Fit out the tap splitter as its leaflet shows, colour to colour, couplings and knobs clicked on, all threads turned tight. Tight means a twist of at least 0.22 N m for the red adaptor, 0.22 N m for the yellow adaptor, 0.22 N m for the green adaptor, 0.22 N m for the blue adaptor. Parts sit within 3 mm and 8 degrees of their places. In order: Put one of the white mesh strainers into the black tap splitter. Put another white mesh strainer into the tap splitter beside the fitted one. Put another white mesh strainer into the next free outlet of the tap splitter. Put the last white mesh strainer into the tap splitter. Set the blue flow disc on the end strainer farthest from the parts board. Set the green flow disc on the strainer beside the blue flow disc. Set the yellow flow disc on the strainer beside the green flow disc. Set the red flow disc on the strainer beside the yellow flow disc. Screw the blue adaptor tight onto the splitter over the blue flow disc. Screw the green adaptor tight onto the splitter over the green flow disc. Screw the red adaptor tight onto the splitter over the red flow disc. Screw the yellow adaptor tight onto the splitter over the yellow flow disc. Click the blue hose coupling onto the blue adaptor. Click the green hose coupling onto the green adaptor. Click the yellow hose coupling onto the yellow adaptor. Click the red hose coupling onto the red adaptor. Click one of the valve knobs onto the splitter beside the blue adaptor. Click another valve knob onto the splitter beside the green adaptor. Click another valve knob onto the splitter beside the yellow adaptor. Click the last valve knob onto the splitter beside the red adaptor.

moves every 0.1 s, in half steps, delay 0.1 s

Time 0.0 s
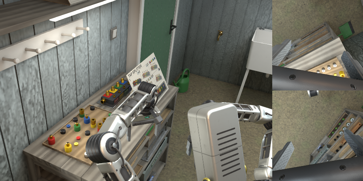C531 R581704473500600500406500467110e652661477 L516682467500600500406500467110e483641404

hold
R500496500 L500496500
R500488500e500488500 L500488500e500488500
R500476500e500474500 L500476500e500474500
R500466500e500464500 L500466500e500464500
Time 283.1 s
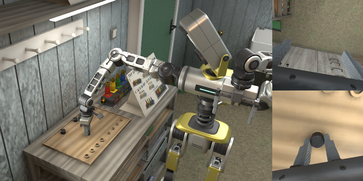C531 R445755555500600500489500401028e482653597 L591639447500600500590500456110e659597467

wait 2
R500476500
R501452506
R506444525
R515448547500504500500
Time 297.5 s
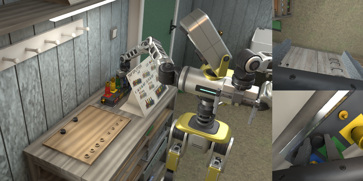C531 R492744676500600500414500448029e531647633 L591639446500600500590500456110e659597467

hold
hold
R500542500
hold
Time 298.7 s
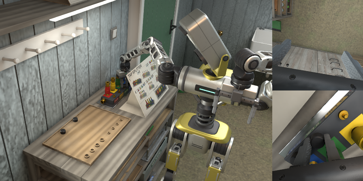C531 R492745676500600500414500448029e533647633 L591638447500600500590500456110e659597467

R500496500500500500512
R500500500
hold
R500504498498500498500
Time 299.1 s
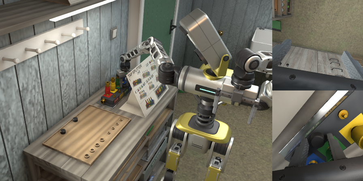C531 R492744676499600501414500448041e533647633 L591638447500600500590500456110e659597467

hold
hold
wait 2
R500476500
R500450500
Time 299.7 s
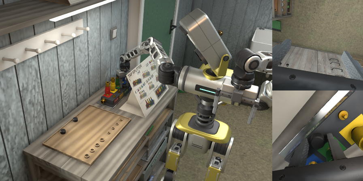C531 R492745676500600500414500448041e532648633 L591638447500600500590500456110e659597467

R502422500e506438489
R500406498500500500504e495422481
R495408493e488422474
R487424482e486436474
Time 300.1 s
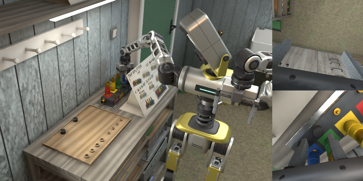C531 R492729676500600500414500448045e533635631 L591638447500600500590500456110e659597467

R470458457498496500500e480452475
R454488432500492500500e471462475
R444506419500488500500e465470475
R440510414500486500500e461476474
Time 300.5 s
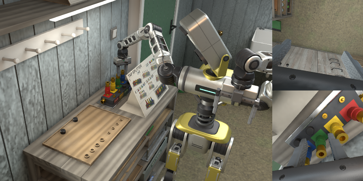C531 R486718667500600500416500446045e528623625 L591638447500600500590500456110e659597467

R441510412500484500500e461482476
R441510412498480500500e459488476
R440516414498478500500e455494475
R440520414500478502500
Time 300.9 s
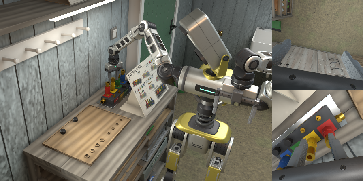C531 R474720650500600500422501437045e520619619 L591638447500600500590500456110e659597467

R440524414500478502500
R442524414500478500500e460518486
R442524416500478500500
R440522414498476500500
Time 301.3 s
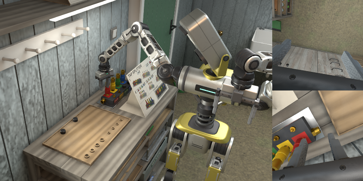C531 R461725631500600500434500425045e510620614 L591639447500600500590500456110e659597467

R440522414500476500500
R442524416500476500500
R442524416500476502500
R440524414500478502500
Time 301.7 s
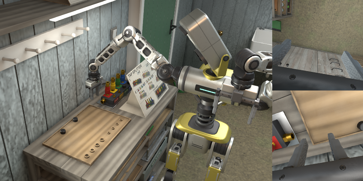C531 R448730612501600500448501414045e499626609 L591638447500600500590500456110e659597467

R442524414500478500500
R442524414500478500500
R440524414500480500500
R440524416500480502500
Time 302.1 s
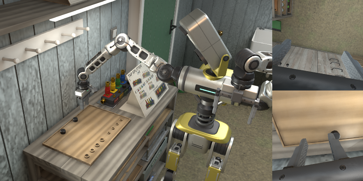C531 R434736591500600500466501406045e489636602 L591638447500600500590500456110e659597467

R442524414498482502500
R442522414500484500500
R440522414500486500500
R442524418500488502500
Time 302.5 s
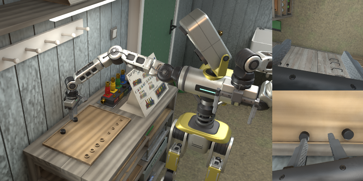C531 R421741572501600500480500402045e480652593 L591638447500600500590500456110e659597467

R453520434
R467514450
R482506473
hold
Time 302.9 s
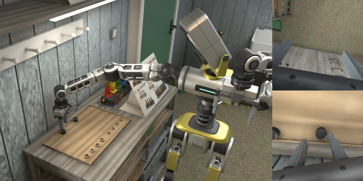C531 R411745557500600500485500401045e476669579 L591638447500600500590500456110e659597467

R498500502500500500500
hold
hold
R500520500
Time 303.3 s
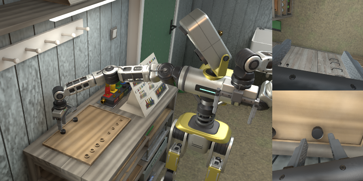C531 R410745556500600500485500401045e476670577 L591638447500600500590500456110e659597467

R502540500
R502542500
R500530500
R500518500
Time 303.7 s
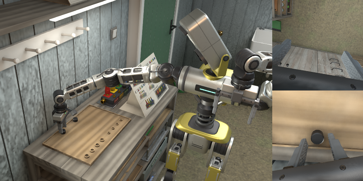C531 R410752556500600500485500401045e476674574 L591639447500600500590500456110e659597467

R500512500
hold
hold
R500500500500500500471
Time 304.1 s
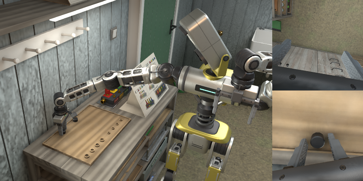C531 R410755556500600500485500401045e476676572 L591639447500600500590500456110e659597467

hold
hold
hold
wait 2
R500476500
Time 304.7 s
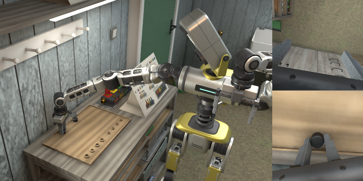C531 R410755556500600500485500401028e476676572 L591639447500600500590500456110e659597467

R503454505
R513446520
R525448536500504500500
R540458559500520500500
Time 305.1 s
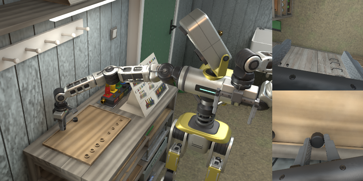C531 R411747558500600500485500401028e476670580 L591639447500600500590500456110e659597467

R553472575498536500500
R560478582498548500500
R562478582500554498500
R562478584500558498500
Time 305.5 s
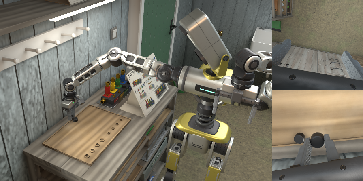C531 R422740573499600500462500408028e481648594 L591638447500600500590500456110e659597467

R560478584500558500500
R558478584500556500500
R558478582500550498500
R558478582500536498500
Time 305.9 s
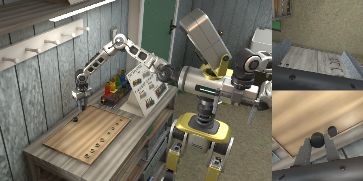C531 R434735589499600500430500429028e488631599 L591639447500600500590500456110e659597467

R558478584500522500500
R558478584
R560478584e560482548
R560478584e563488550
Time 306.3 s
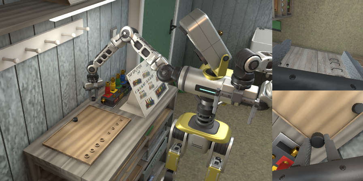C531 R447730607499600500414500448028e498623606 L591639447500600500590500456110e659597467

R560478582
R558478582
R558478582
R558478584
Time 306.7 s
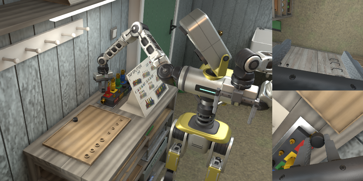C531 R461725628500600500415500448028e512620615 L591638447500600500590500456110e659597467

R558480584
R556492581
R553508577
R547538566e520534525
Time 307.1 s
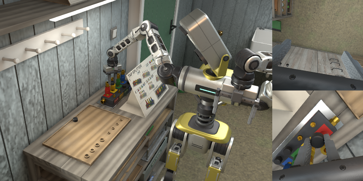C531 R474722646500600500415500448028e525621622 L591639447500600500590500456110e659597467

R538562554
R526562540
R518548527
R510526514
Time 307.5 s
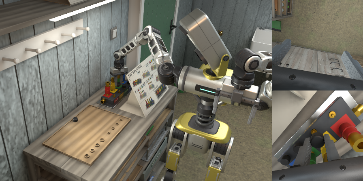C531 R482731658500600500415500448028e528630628 L591638447500600500590500456110e659597467

hold
hold
hold
hold
R500514500
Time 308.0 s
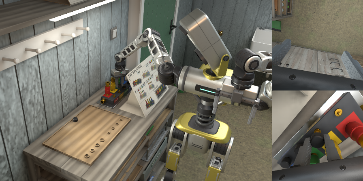C531 R484736660500600500415500448028e528633629 L591639447500600500590500456110e659597467

R500528500
R500530500
R500524500
R500522498
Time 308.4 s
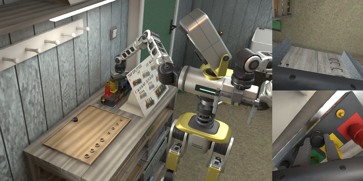C531 R484740660500600500415500448028e527636630 L591638447500600500590500456110e659597467

R500522500
R500524500
R500524500
R500532498
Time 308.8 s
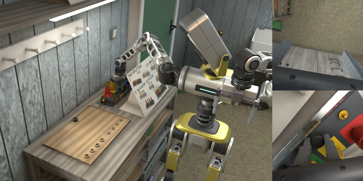C531 R484744660500600500415500448028e527639630 L591639447500600500590500456110e659597467

R500540498
R500542498498500498500
R500542498
hold
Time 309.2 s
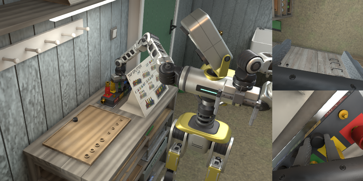C531 R484745660499600501414500449028e526640630 L592639446499600500590501456110e659597467

hold
R500526498
R500514498
R500504498
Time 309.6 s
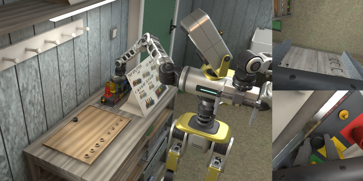C531 R484745660499600501414500449028e526641630 L592639446499600500590501456110e659597467

R500494498
R500492498
hold
hold
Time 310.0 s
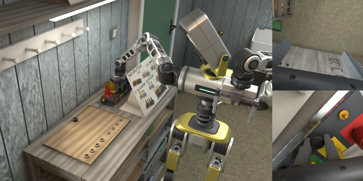C531 R484745660500600500414500448028e527639630 L591638447500600500590500456110e659597467

R500496498498500500514e492496497
R500498498e492498497
R500500498e498502500
hold
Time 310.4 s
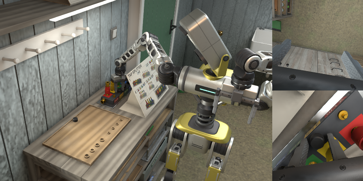C531 R484745660500600500414500448042e526639630 L591638447500600500590500456110e659597467

hold
hold
hold
hold
R500476500
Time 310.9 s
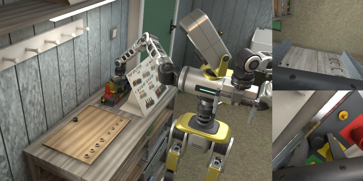C531 R484745660500600500414500448042e526639630 L591638447500600500590500456110e659597467

R500448500
R502422502
R500406500500500500503
R495408493e512436477
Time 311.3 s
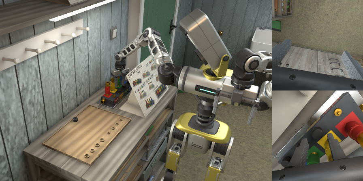C531 R484735660500600500414500448042e528632629 L591638447500600500590500456110e659597467

R487424482e492442471
R466460460500496500500e474460472
R447496437500490500500e459480476
R436518426500486500500
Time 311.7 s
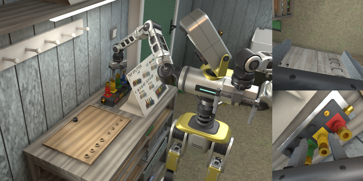C531 R479719654500600500416500446045e528620623 L591638447500600500590500456110e659597467

R435524421500482500500
R433528421500480500500
R433530421498480500500
R435532421498478500500
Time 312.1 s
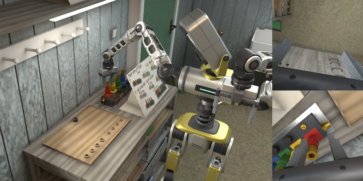C531 R464724637500600500424500435045e516620618 L591638447500600500590500456110e659597467

R435532421500476500500
R435532423500476500500
R435532421500478502500
R435532421500478502500e441534465
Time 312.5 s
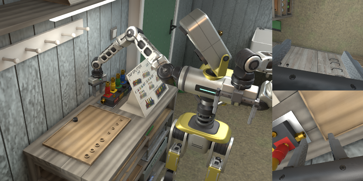C531 R450731619501600500436500423045e504626613 L591639447500600500590500456110e659597467

R433532421500478500500e443538461
R435532421500480500500e449548466
R435532421500480502500
R435530423500482502500
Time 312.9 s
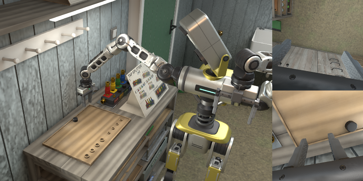C531 R436738602501600500450500414045e492635606 L591639447500600500590500456110e659597467

R436530426500486500500
R449526438
R462518456
R479508477
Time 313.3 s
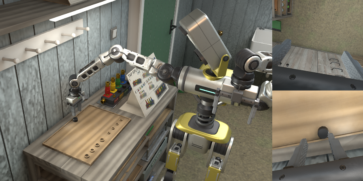C531 R423744587501600500457500410045e483648598 L591639447500600500590500456110e659597467

hold
hold
hold
R502522502
R502542502
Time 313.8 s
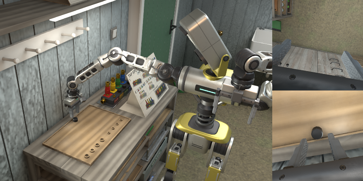C531 R422745585500600500457500410045e482651596 L591638447500600500590500456110e659597467

R502542500
R500530500
R500520500
R500512500
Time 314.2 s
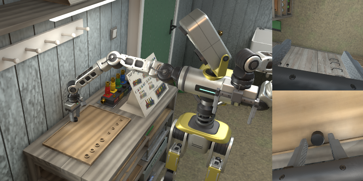C531 R422752585501600500457500410045e480656593 L591639447500600500590500456110e659597467

hold
hold
R500500500500498500471
hold
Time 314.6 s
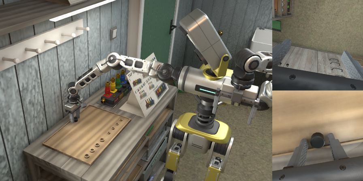C531 R422755585500600500457500410045e480657592 L591639447500600500590500456110e659597467

R500500500500500500500
hold
hold
hold
R502478502
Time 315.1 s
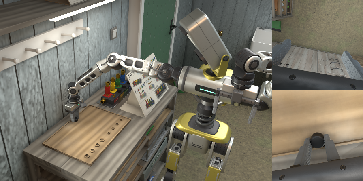C531 R422755585500600500457500410027e480657592 L591639447500600500590500456110e659597467

R505458507
R521456523500504500500
R540466541500508500500
R556476559500514500500
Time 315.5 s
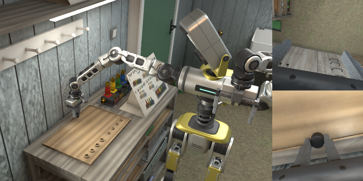C531 R424748587500600500456500410027e482651596 L591639447500600500590500456110e659597467

R564482570500520500500
R567486575500524500500
R567486575500528500500
R567486575500530498500
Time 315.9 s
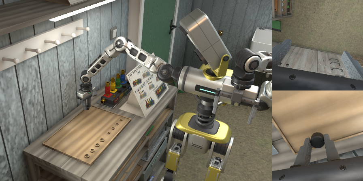C531 R437743602499600500444500417027e489638603 L591639447500600500590500456110e659597467

R568486573500530498500
R568486573500528500500e551474540
R569486575500528500500e558480545
R569486575500528500500e560488546
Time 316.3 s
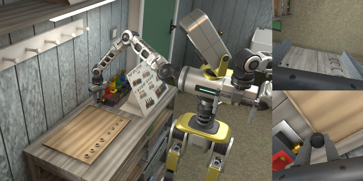C531 R454740620499600500425500434027e498630610 L591639447500600500590500456110e659597467

R567486575500526498500
R568486573500524498500
R566486571500520500500
R554488559500512500500
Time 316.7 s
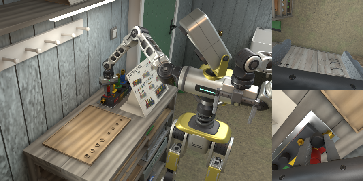C531 R469737637500600500414500450027e511627619 L591639447500600500590500456110e659597467

R538492542
R519496521
R505500507
hold
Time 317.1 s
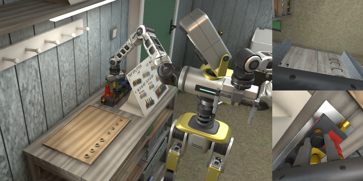C531 R476736644500600500412500453027e519626623 L591638447500600500590500456110e659597467

hold
hold
hold
R498498500
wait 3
